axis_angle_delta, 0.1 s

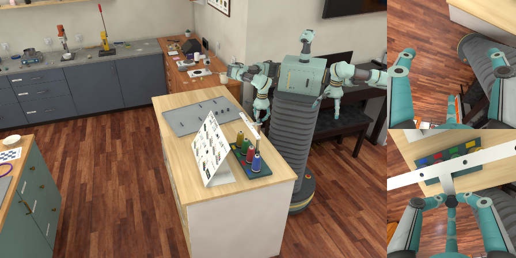R 534 -151 304, 0 0 -100, -99 12 0, 21, tips 0 -18 146, 17 9 146, -16 10 146. L 404 207 377, 0 0 -100, 0 -100 0, 142, tips 0 82 147, 71 -41 147, -71 -41 147. Base. Camera 1945 140 1232, -73 -38 -57, -43 90 -5

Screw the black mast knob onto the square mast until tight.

right position: 0.0 0.0 0.1; rotation: 0.00 0.00 -1.00 35.0; gripper: 0.6; thumb: 0.0 1.1 -0.5; index: -1.3 -0.6 -0.7; middle: 1.2 -1.0 -0.7
left position: 0.0 0.0 0.0
base: 0.0 0.0 0.0
